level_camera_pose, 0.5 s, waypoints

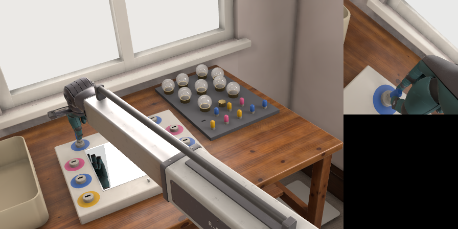R -370 707 1030, -2 100 -2, -45 1 89, 0, tips 16 38 122, 16 63 122, 7 33 70, -8 28 64, -17 31 57. Base. Camera 1566, -5 54 84, 100 10 0
R408677507498600498455501589000t500500500i500500500m500500500r500500500l500500500 B500500500

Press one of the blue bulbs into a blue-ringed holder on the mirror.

R407678507t500507498i500494499m500500501r500500499l501500501
